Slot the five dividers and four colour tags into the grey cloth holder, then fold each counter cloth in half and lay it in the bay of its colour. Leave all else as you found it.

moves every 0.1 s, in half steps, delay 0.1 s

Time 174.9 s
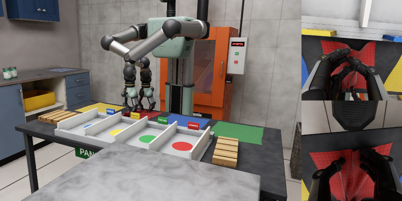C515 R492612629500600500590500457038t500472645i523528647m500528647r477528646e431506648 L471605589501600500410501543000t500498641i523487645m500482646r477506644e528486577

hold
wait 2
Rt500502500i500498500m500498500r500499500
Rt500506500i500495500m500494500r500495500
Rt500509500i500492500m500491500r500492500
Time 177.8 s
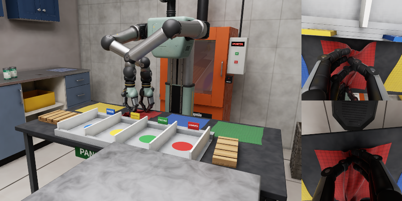C515 R492612629500600500590500457000t500492644i523508646m500508647r477510646e431506648 L471605589501600500410501543000t500498641i523487645m500482646r477506644e528486577

R502488501t500477501i500520500m500520500r500520500
R503496499t500480500i500517500m500518500r500516500
Rt500488500
R503498499
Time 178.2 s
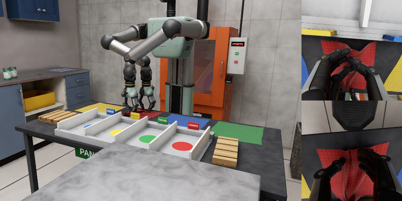C515 R492610629500600500590500457035t500473645i523527647m500526647r477528647e431505647 L471605589501600500410501543000t500498641i523487645m500482646r477506644e528486577

R504498500
Rm500501500
R503500499
R503500499
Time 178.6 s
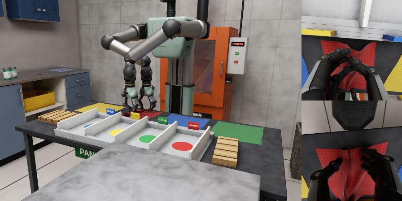C515 R493610628500600500590500457046t500467645i523531647m500531647r477531647e432505647 L471605589501600500410501543000t500498641i523487645m500482646r477506644e528486577

R503498499
R503498499
R503498499
R504500500
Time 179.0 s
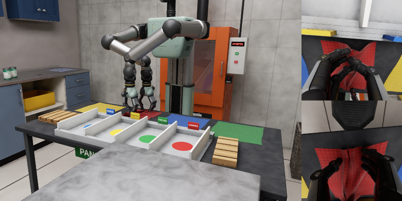C515 R493610628500600500590500457046t500467645i523531647m500531647r477531647e432505647 L471605589501600500410501543000t500498641i523487645m500482646r477506644e528486577

R504504502
R501508503
R501510503
R500510500
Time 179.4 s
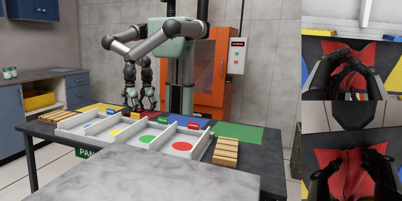C515 R493611628500600500590500457046t500467645i523531647m500531647r477531647e432506647 L471605589501600500410501543000t500498641i523487645m500482646r477506644e528486577

R500508500
R502508501
hold
R501502503
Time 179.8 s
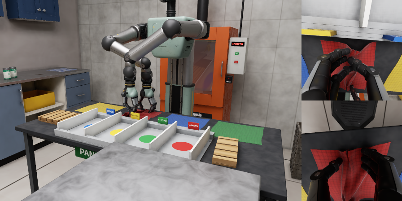C515 R493613627500600500590500457046t500467645i523531647m500531647r477531647e433508647 L471605589501600500410501543000t500498641i523487645m500482646r477506644e528486577

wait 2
Rt500502500i500498500m500498500r500498500
Rt500505500i500495500m500495500r500495500
R501502503
Rt500505500i500495500m500495500r500495500
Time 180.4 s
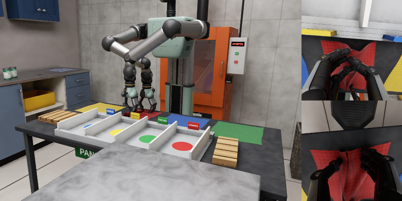C515 R493613627500600500590500457042t500468645i523530647m500528647r477529647e433508647 L471605589501600500410501543000t500498641i523487645m500482646r477506644e528486577

Rt500506500i500495500m500495500r500495500
Ri500494500m500495500r500495500
Rt500506500m500495500r500495500
Rt500506499i500499499m500495500r500495500
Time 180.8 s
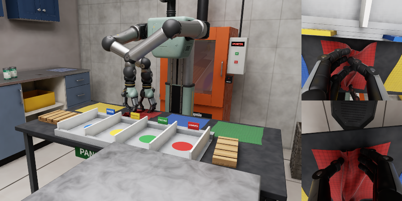C515 R493613627500600500590500457033t500472645i523529647m500523647r477523647e433508647 L471605589501600500410501543000t500498641i523487645m500482646r477506644e528486577

Rt500506499m500495500r500495500
Rt500506499m500495500r500495500
Rt500506500m500495500r500495500
Rt500501500m500495500r500495500
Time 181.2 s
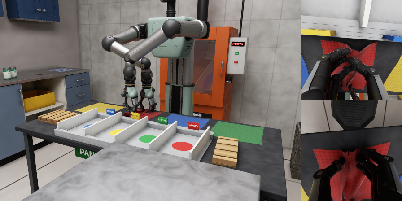C515 R493613627499600500590500457024t500475645i523529646m500517647r477518647e433508647 L471605589501600500410501543000t500498641i523487645m500482646r477506644e528486577

Rm500495500r500494500
Ri500500501m500495500r500494500
Rm500495500r500494500
Rm500495500r500498499
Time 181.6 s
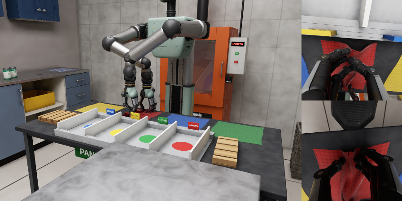C515 R494613627500600500590500457019t500475645i523529647m500511647r477515647e433508647 L471605589501600500410501543000t500498641i523487645m500482646r477506644e528486577

Rm500495500
Ri500501500m500495500
Rm500494500
Rm500494499
Rt500507498i500496499m500495498r500497499
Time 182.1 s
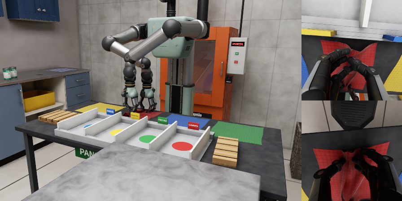C515 R494613627500600500590500457014t500475645i523529647m500507647r477513646e433508647 L471605589501600500410501543000t500498641i523487645m500482646r477506644e528486577

Rt500520492i500488497m500489494r500490496
Rt500531485i500482495m500484491r500484493
Rt500529485i500483495m500484492r500485494
Ri500489496m500482491r500490496
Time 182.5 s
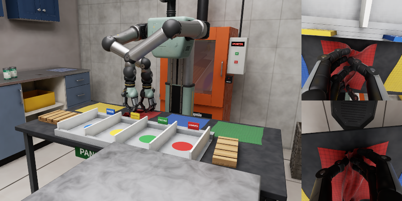C515 R493613627500600500590500457000t500486641i523519644m500504646r477504643e433508647 L471605589501600500410501543000t500498641i523487645m500482646r477506644e528486577

Rt500522488i500493498m500478490r500494498
Rt500522488m500477490r500495499
hold
Ri500498500m500475489r500496499
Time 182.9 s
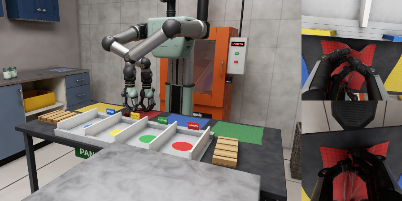C515 R493613627499600500590500457000t500491640i523507641m500507647r477496640e432508647 L471605589501600500410501543000t500498641i523487645m500482646r477506644e528486577

Rt500522488
Ri500498500r500496498
Rt500522487r500496498
Rt500523486r500495498
Ri500499500
hold
Ri500499500
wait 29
R504498502
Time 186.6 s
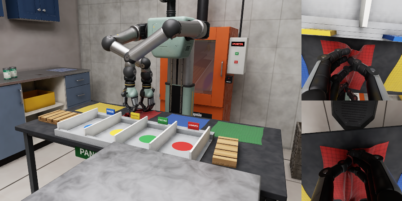C515 R493613628499600500590501457000t500492641i523504641m500507648r477493641e432507647 L471605589501600500410501543000t500498641i523487645m500482646r477506644e528486577

R504490500
R504486502t500521487i500499500r500495498
R504480502
R502476501
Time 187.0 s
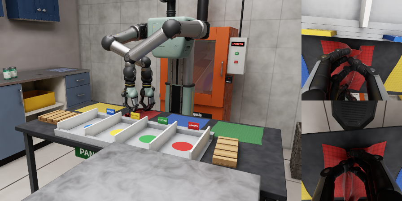C515 R493611628500600500590500457000t500497639i523503641m500509650r477492640e432507647 L471605589501600500410501543000t500498641i523487645m500482646r477506644e528486577

R500472500t500518489i500498500m500472486
R501470503r500497499 Lt500496498m500506498
R502470501t500518489 L502498501
R500470500 L502488501
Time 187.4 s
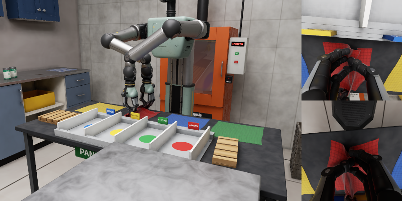C515 R493605628500600500590500457000t500498639i523502641m500510650r477489639e431503647 L471605589501600500410501543000t500498641i523487645m500482646r477506644e528486577

R500470500 L502474501
R502468501t500519488i500499499r500498499e497472496 L501468503
R502466501e502460492 L501466503
R502468501e503450490 L503468504
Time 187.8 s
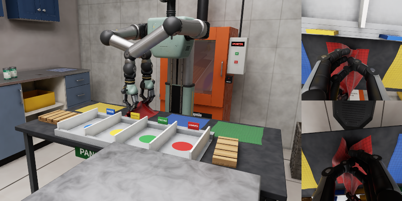C515 R493598627499600500590500457000t500499639i523501640m500510650r477488639e431498646 L471600589501600500410501543000t500498641i523487645m500482646r477506644e529483577

R504468502i500499500e501456494 L502468501
R502466501 L502468501
R501470503 L502468501
R501482503r500498499 L501480503
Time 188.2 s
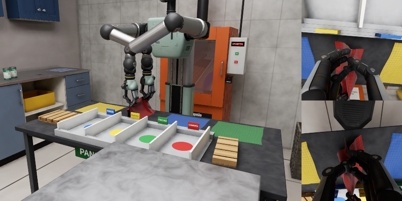C515 R493591627499600500590501457000t500499639i523500640m500511650r477487639e431489645 L471593589500600500410500543000t500498641i523487645m500482646r477506644e530479576

R502492501
R502498501
hold
hold
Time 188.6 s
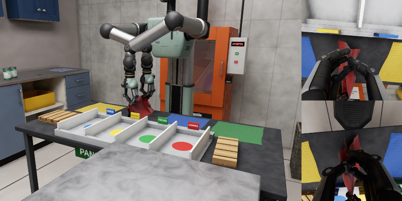C515 R493590627499600500590501457000t500499639i523500640m500511650r477487639e431488645 L471592589501600500410500543000t500498641i523487645m500482646r477506644e531477576

hold
hold
hold
R502492501 L502490501
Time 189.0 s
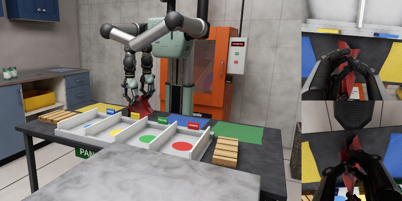C515 R493590627499600500590501457000t500499639i523500640m500511650r477487639e431488645 L471592589501600500410500543000t500498641i523487645m500482646r477506644e531477576

R500482500 L503480499
R499468497 L502468496
R500458496e499458502 L503458495
R501452494e504440500 L501450494
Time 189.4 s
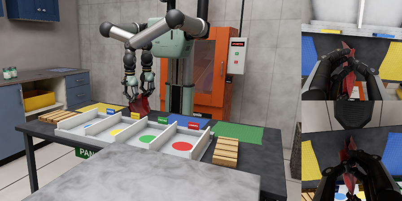C515 R493585627499600500590501457000t500499639i523500640m500511650r477487639e431486645 L471587588501600500410500543000t500498641i523487645m500482646r477506644e532475575

R503450495e501444503 L502448496
R503450495e499458506 L503448495
R500452496e496464509 L503450495
R499450493e499450511 L499450493
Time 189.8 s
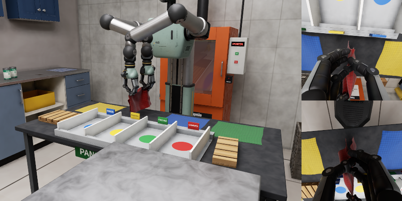C515 R493575625499600500590501457000t500499639i523500640m500511650r477487638e431474645 L471576587500600500410500543000t500498641i523487645m500482646r477506644e534468575

R500450491e504438511 L500450491
R500452487e504450511 L500452487
R500456482e499464511 L501454480
R499460475 L502460472
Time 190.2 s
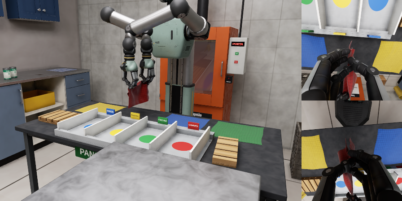C515 R493564623499600500590501457000t500499639i523500640m500511650r477486638e432463647 L471565584500600500410500543000t500498641i523487645m500482646r477506644e537461575

R496464467 L500464464
R496472462 L499472460
R495478460 L499478455
R495486455 L500486453
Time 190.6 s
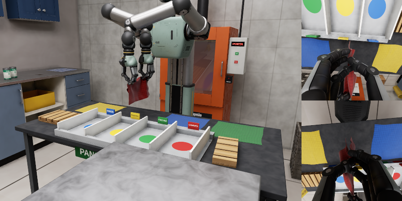C515 R492557615499600500590501457000t500499639i523500640m500511650r477487638e434458648 L471558576500600500410500543000t500498641i523487645m500482646r477506644e539457575

R495492455 L500492453
R495494455 L501496452
R496496454 L499496451
R496498454 L498498453
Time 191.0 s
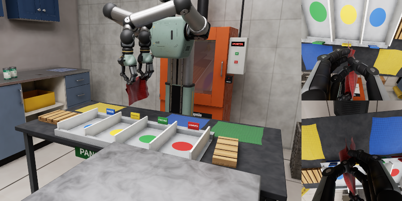C515 R491556605499600501590501457000t500499639i523500640m500511650r477487638e437457646 L471557564501600501410500543000t500498641i523487645m500482646r477506644e540457575

R493498454 L498496453
R494498457 L499496455
R495498460 L500496458
R496498471 L501498470
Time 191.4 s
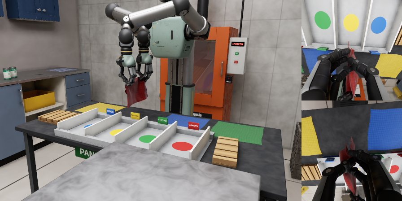C515 R489555594499600501590501457000t500499639i523500640m500511650r477487638e441458643 L471557554501600501410500543000t500498641i523487645m500482646r477506644e538458576

R498498481e514496494 L501496480
L499496493
R500496500 L500498500
hold
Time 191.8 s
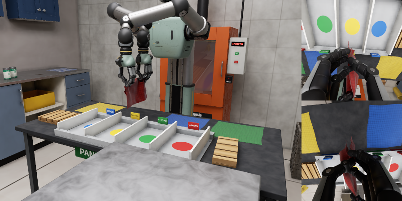C515 R489555590499600501590501457000t500499639i523500640m500511650r477487638e444458642 L471556550500600501410500543000t500498641i523487645m500482646r477506644e537459576

hold
hold
hold
hold
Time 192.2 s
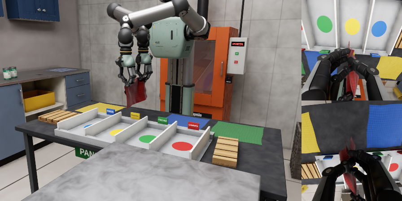C515 R489555590499600500590501457000t500499639i523500640m500511650r477487638e444458642 L471556550501600500410500543000t500498641i523487645m500482646r477506644e537459576

L500498504
hold
hold
hold
hold
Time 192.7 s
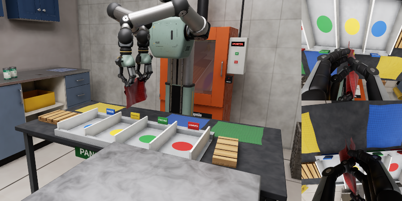C515 R489555590499600500590501457000t500499639i523500640m500511650r477487638e444458642 L470556550501600500410500543000t500498641i523487645m500482646r477506644e537459576

hold
hold
B501502500
B504509500
B509520500
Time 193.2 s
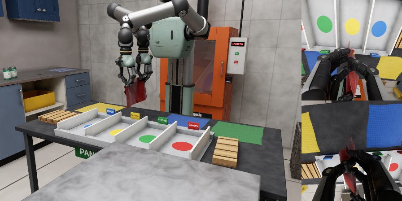C515 R489555590499600500590501457000t500499639i523500640m500511650r477487638e444458642 L471556549501600500410500543000t500498641i523487645m500482646r477506644e537459576

B514530500
B518539500
R507502495 B521546500
B524553499
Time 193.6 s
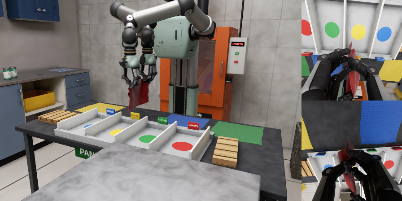C515 R497555576499600500590501457000t500499639i523500640m500511650r477487638e451458630 L479557536501600500410501543000t500498641i523487645m500482646r477506644e544459565

B526556499
L502496505 B527559500
B527560500
B526558500
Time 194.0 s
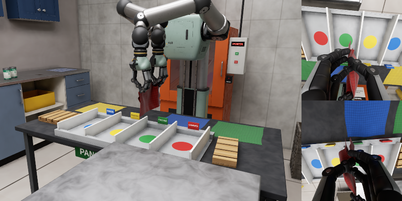C515 R511555552499600500590501456000t500499639i523500640m500511650r477487638e464458607 L492556512501600500410500543000t500498641i523487645m500482646r477506644e557459541

B526556500
B523550500
B520544500
B517537500
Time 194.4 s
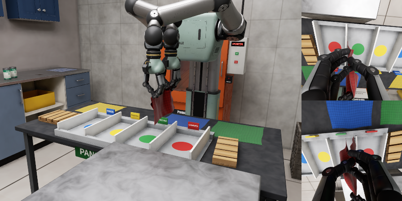C515 R526555527499600501590501456000t500499639i523500640m500511650r477487638e481458580 L507557487500600501410500543000t500498641i523487645m500482646r477506644e574459514

B513527499
B508518500
hold
hold
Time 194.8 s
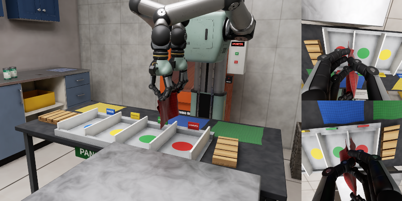C515 R530555519499600501590501456000t500499639i523500640m500511650r477487638e485458573 L512557479500600501410500543000t500498641i523487645m500482646r477506644e578459506

hold
hold
hold
hold
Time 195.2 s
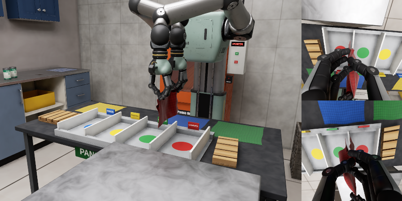C515 R530555521499600500590501456000t500499639i523500640m500511650r477487638e485458572 L511556481501600500410500543000t500498641i523487645m500482646r477506644e578459506

hold
hold
hold
hold
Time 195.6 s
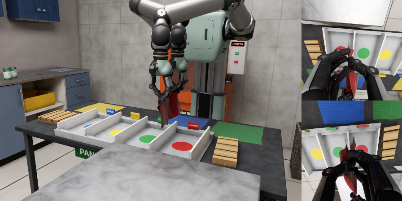C515 R530555520499600500590501456000t500499639i523500640m500511650r477487638e485458572 L512557480500600500410500543000t500498641i523487645m500482646r477506644e578459506

hold
hold
hold
hold
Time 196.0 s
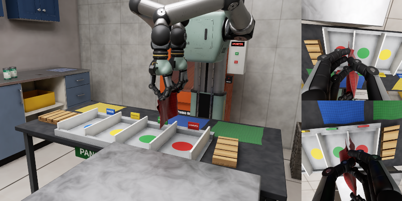C515 R530555520499600500590501456000t500499639i523500640m500511650r477487638e485458572 L512556480500600500410500543000t500498641i523487645m500482646r477506644e578459506

hold
hold
hold
hold
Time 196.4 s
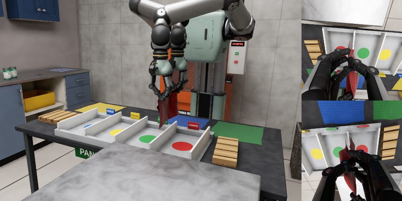C515 R530555520499600500590501456000t500499639i523500640m500511650r477487638e485458572 L512556480501600500410500543000t500498641i523487645m500482646r477506644e578459506

hold
hold
hold
hold
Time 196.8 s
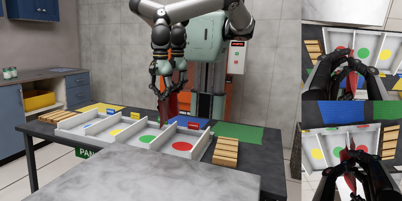C515 R530555520499600500590501456000t500499639i523500640m500511650r477487638e485458572 L512556480501600500410500543000t500498641i523487645m500482646r477506644e578459506

hold
hold
hold
hold
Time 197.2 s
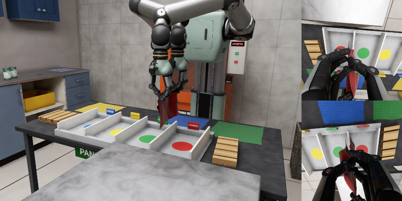C515 R530555520499600500590501456000t500499639i523500640m500511650r477487638e485458572 L512556480501600500410500543000t500498641i523487645m500482646r477506644e578459506

hold
hold
hold
Ri500515506r500512504
Rr500511503
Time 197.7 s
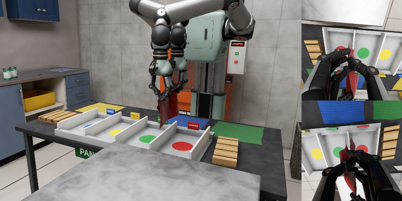C515 R530555520499600500590501456000t500499639i523500640m500511650r477487638e485458572 L512556480501600500410500543000t500498641i523487645m500482646r477506644e578459506

Rr500511504
Rr500513504
Rr500513504
Rr500513503
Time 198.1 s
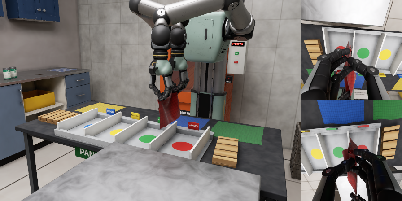C515 R530555520499600500590501456000t500499639i523514646m500511650r477500643e485458572 L512556480501600500410500543000t500498641i523487645m500482646r477506644e578459506

Rr500512502
hold
hold
hold
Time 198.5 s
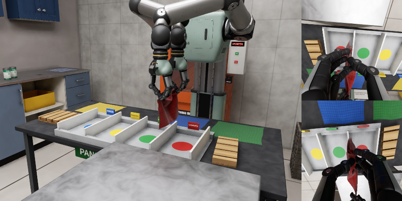C515 R530555520499600500590501456000t500499639i523515646m500511650r477515646e485458572 L512556480501600500410500543000t500498641i523487645m500482646r477506644e578459506

hold
hold
hold
hold
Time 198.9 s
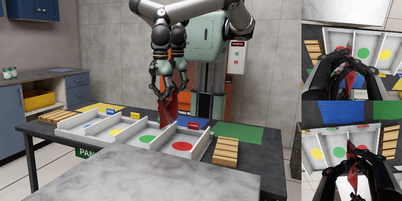C515 R530555520499600500590501456000t500499639i523515646m500511650r477516646e485458572 L512556480501600500410500543000t500498641i523487645m500482646r477506644e578459506

hold
hold
hold
R501504503 L503502504
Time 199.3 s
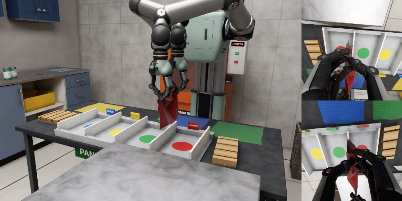C515 R530555520499600500590501456000t500499639i523515646m500511650r477516646e485458572 L512556480501600500410500543000t500498641i523487645m500482646r477506644e578459506

R503512504 L503506504
R505520504 L503512504
R505526504 L505516504
R505528504 L505518504
